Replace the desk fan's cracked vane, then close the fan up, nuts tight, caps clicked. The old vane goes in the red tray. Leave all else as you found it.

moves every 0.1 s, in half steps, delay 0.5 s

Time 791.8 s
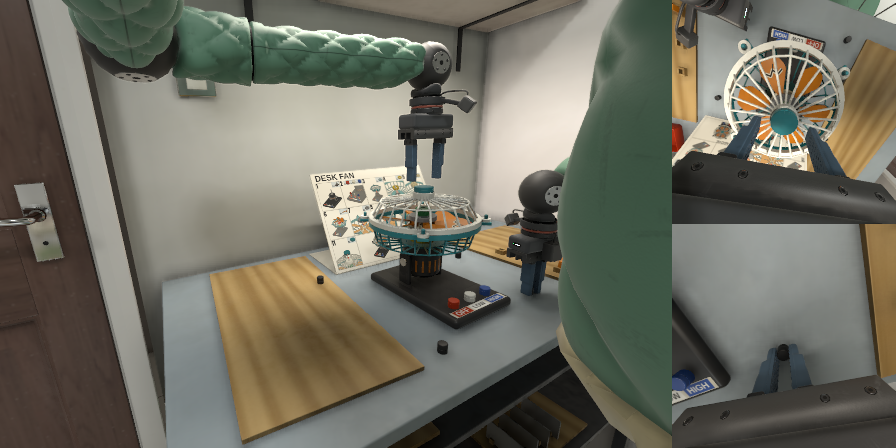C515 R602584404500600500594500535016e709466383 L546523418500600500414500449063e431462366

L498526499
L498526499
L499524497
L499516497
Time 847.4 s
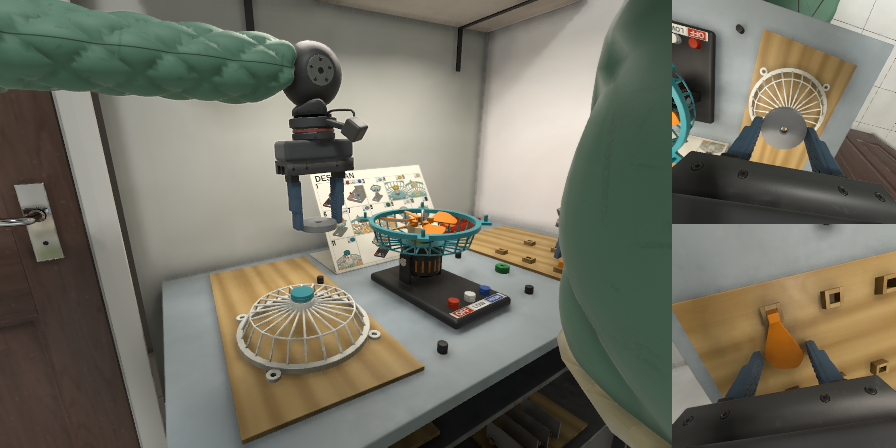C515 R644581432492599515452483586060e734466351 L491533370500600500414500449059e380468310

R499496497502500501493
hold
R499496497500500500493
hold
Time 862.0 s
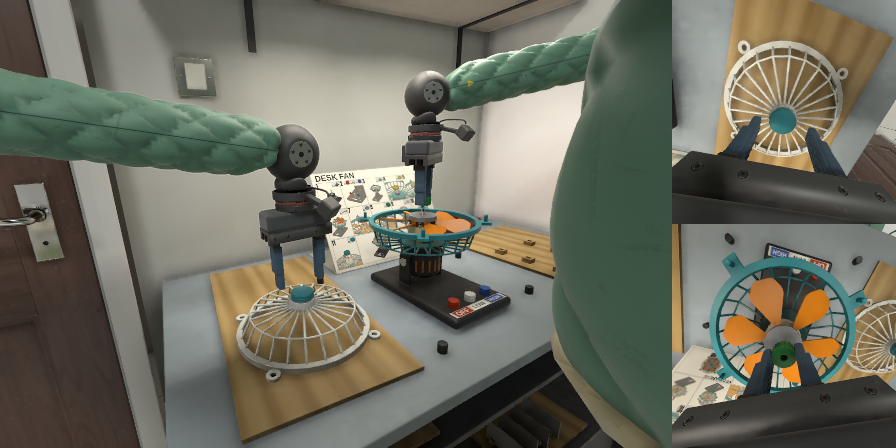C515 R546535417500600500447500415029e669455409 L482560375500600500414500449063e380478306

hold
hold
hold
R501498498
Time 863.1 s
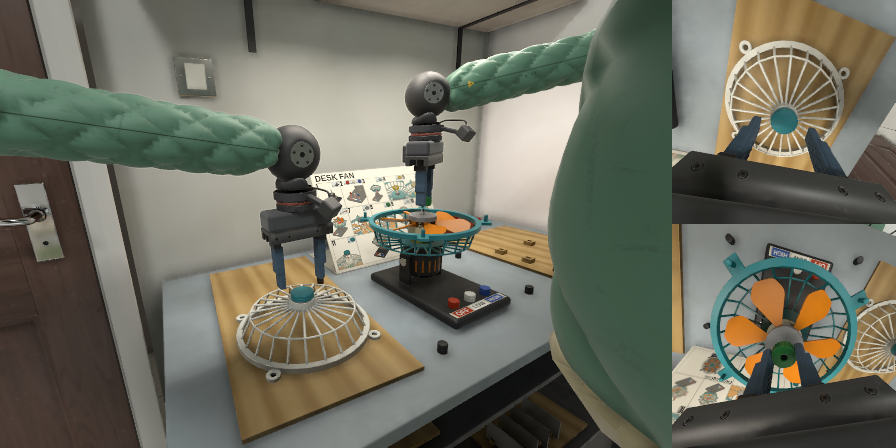C515 R546536417500600499447500416029e670455408 L482560376500600500414500449063e380478306

R501512498 L501526498
R501514498 L501522498
R501508498 L501512498
hold
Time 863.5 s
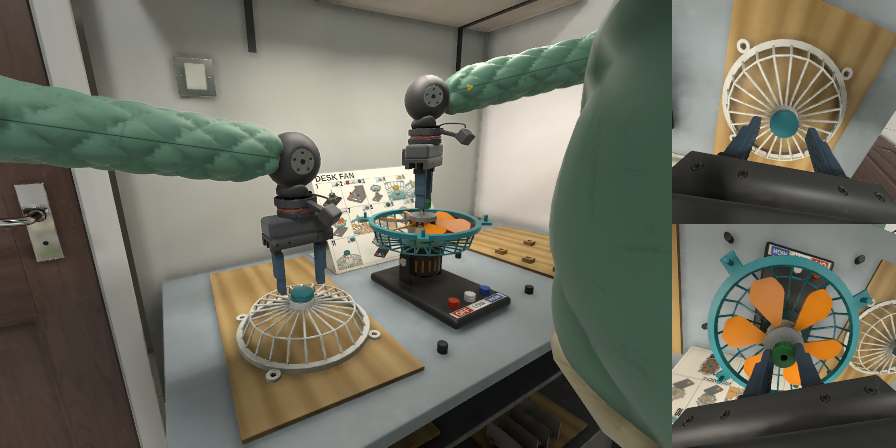C515 R546538418500600499447500415029e669456409 L482564375500600500413500450063e380481307

hold
L503498499500500500469
hold
hold
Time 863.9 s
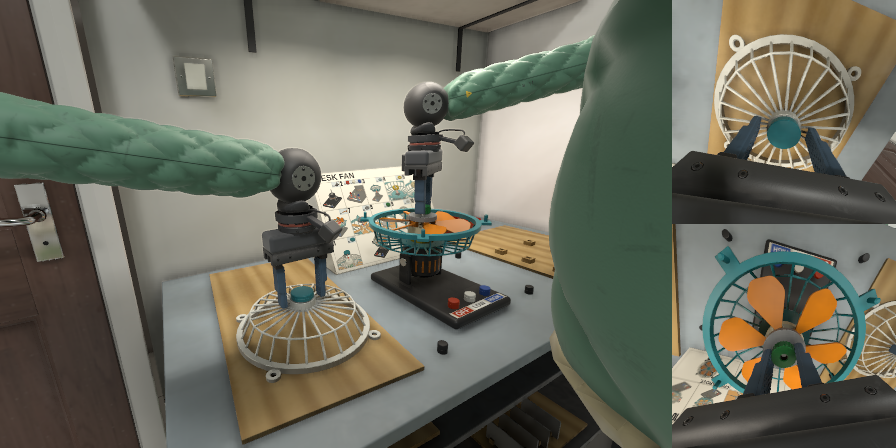C515 R546540418501600500447500415030e668457409 L482569375500600500413500450063e381483307

L501496498
hold
hold
hold
hold
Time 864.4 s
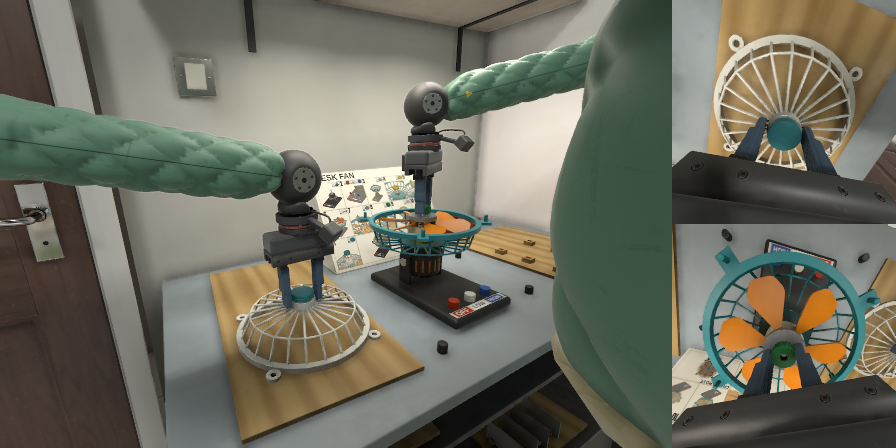C515 R546540418500600500447500416029e668457409 L482569375500600500413500450044e381483307

L501494498
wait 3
R499502497502546501500
R499502497500592500500
R501502498500610500500e492516502
R501502498502614501500
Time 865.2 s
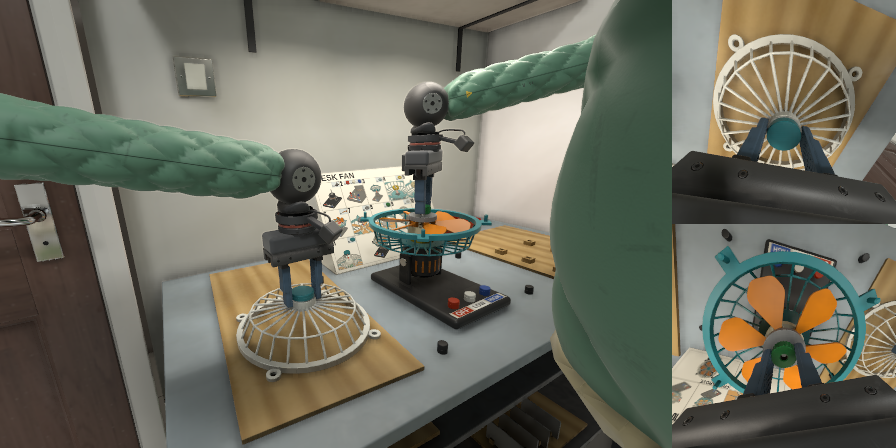C515 R546540418500600500447500416029e668457409 L482569375500600500413500450044e381483307

R499502497500616500500
R499502497501616498500e494516503
R499502497501614498500
R499502497501612498500
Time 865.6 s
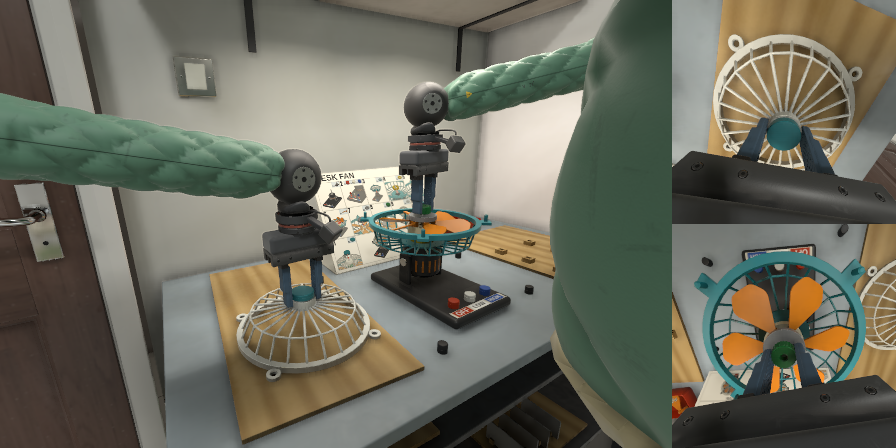C515 R546540418500600500411500454029e669459409 L482569375500600500413500450044e381483307

R499502497501612498500e489516503
R499502497499614497500
R499502497499614497500
R499502497499612497500e494516503
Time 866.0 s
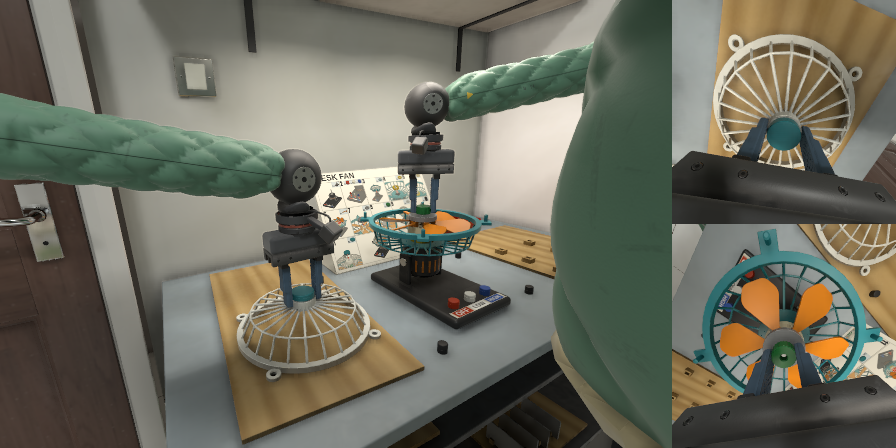C515 R546540418500600499407500536029e670461408 L482569375500600500413500450044e381483307

R499502497498616499500
R499502497498612499500
R499502497498614499500e489514503
R499502497498614499500
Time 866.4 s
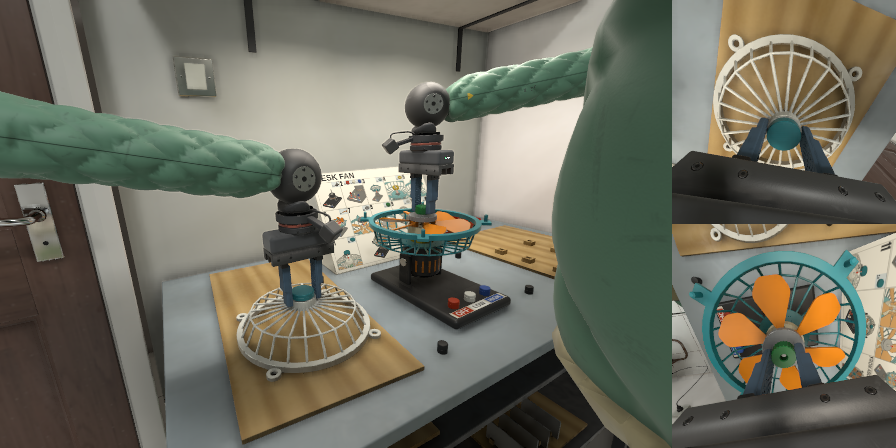C515 R546540418500600500463500593029e670464408 L482569375500600500413500450044e381483307

R499502497498614499500
R499502497498614499500
R499502497498614499500e490522501
R498502499497616501500
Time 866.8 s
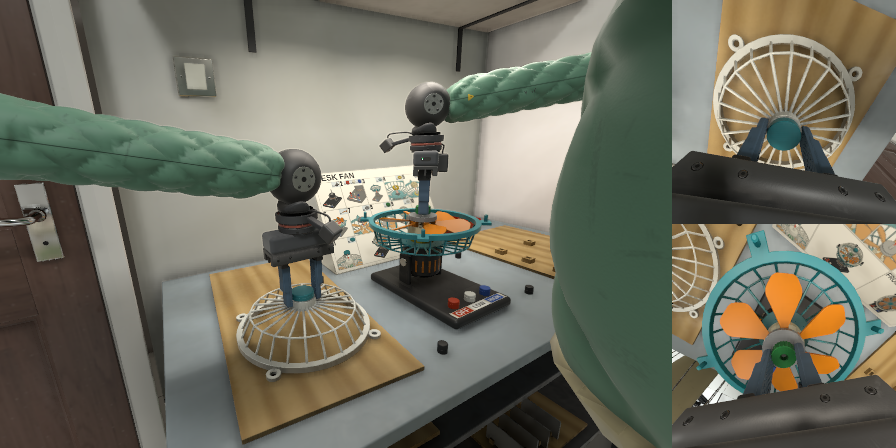C515 R546540417500600500545500589029e671466408 L482569375500600500413500450044e381483307

R498502499497616501500e490518501
R498502499498616499500
R499502497497614501500
R499502497497614501500e494524499
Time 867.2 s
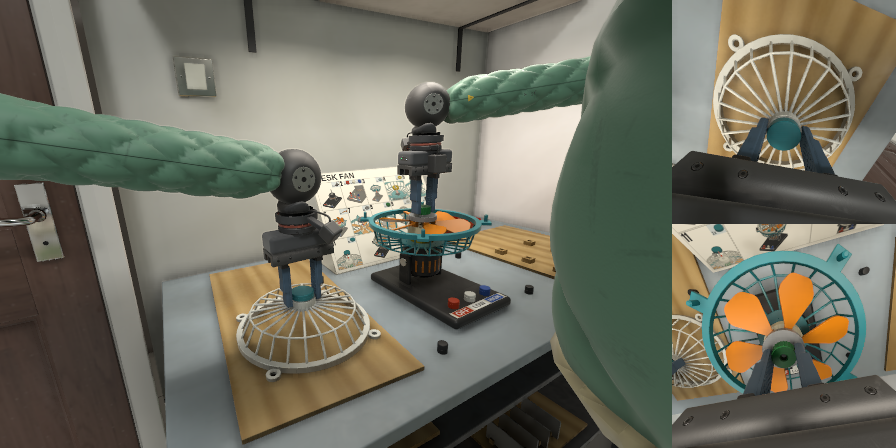C515 R546541417500600500596500528029e671469407 L482569375500600500413500450044e381483307

R501502498498614499500
R499502497497606501500e493518500
R499502497497570501500
hold
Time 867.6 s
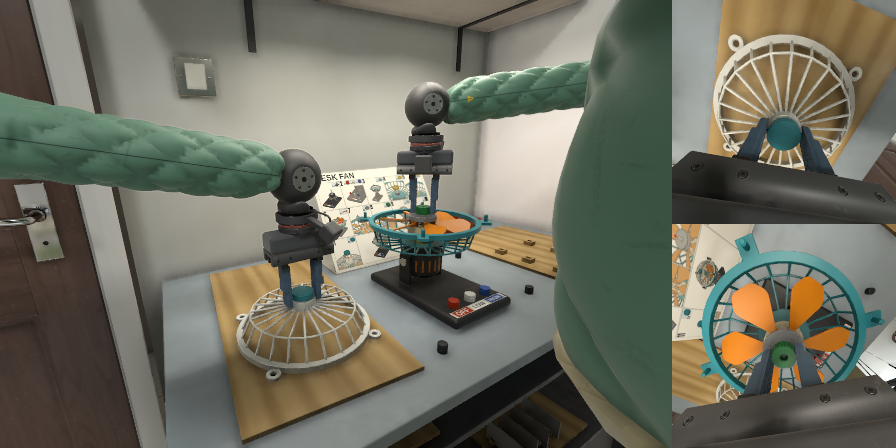C515 R546541417500600500585500447029e671472407 L482569375500600500413500450044e381483307

hold
hold
R499502497497502501510
hold
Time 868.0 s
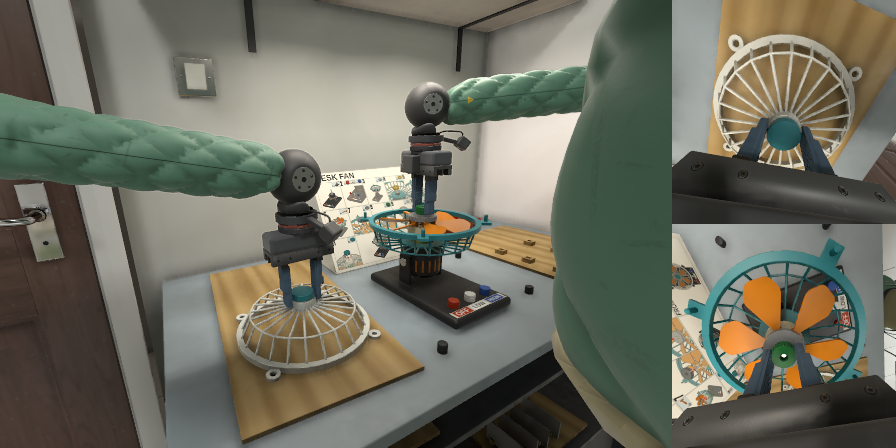C515 R546541418500600500531500405029e671474406 L482569375500600500413500450044e381483307

hold
hold
R501496498500500500500
hold
R502496497500474500500
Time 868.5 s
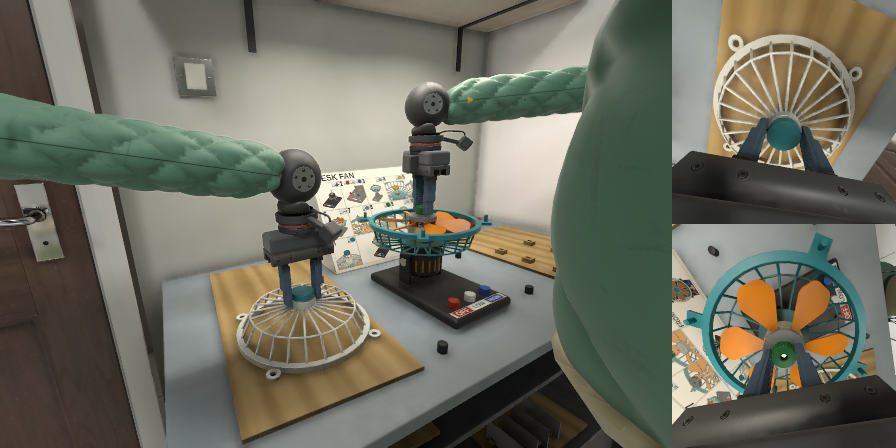C515 R546541418500600500528500404029e671475406 L482569375500600500413500450044e381483307

R502498497499430502500
R501498498499400502500
R503496499502390501500e490486506
R501496498502390501500
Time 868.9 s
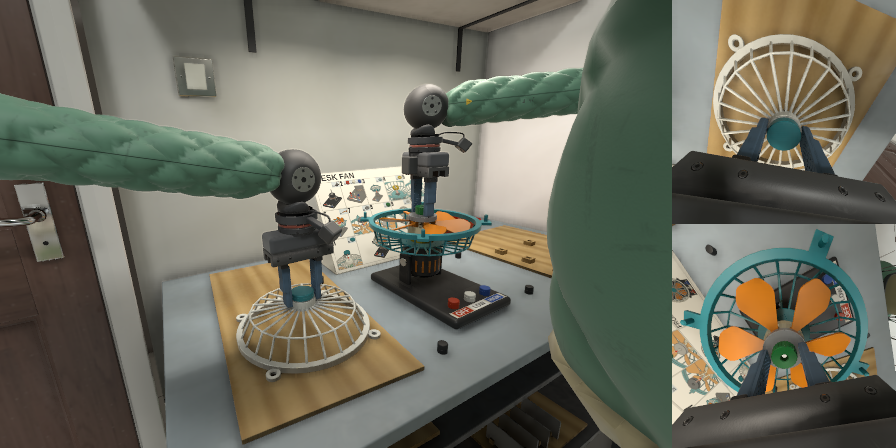C515 R546541418500600500528500404039e671475406 L482569376500600500413500450044e381483307

R501496498499386502500
R501498498499386502500e490488506
R503498499502386501500
R501496498502386501500
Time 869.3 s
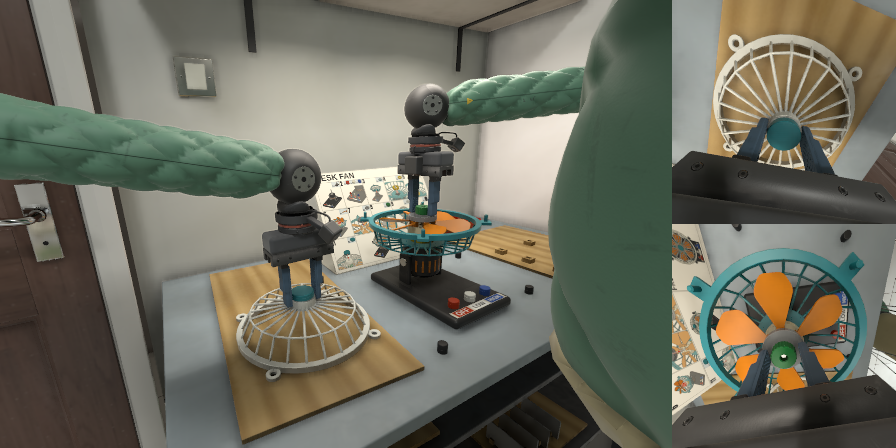C515 R546541417500600499567499426039e671474406 L482569375500600500413500450044e381483307

R502496497499386502500
R501496498499386502500e490486506
R503498499500386500500
R501496498502386501500
